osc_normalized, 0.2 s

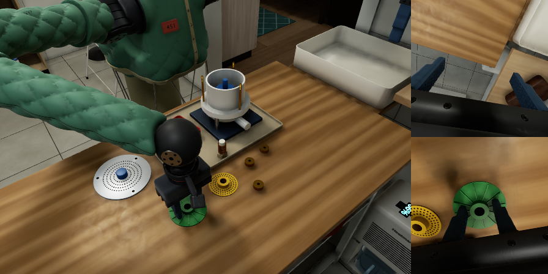R 732 -448 15, 0 0 -100, -9 -100 0, 42. L 886 55 322, 0 0 -100, 0 100 0, 110. Camera 1071 -658 604, -56 46 -69, 67 75 -5

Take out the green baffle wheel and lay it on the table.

[0.001, 0.002, 0.062, 0.000, 0.000, 0.000, 0.24, 0.000, -0.001, 0.000, 0.000, 0.000, 0.000, -1.00]
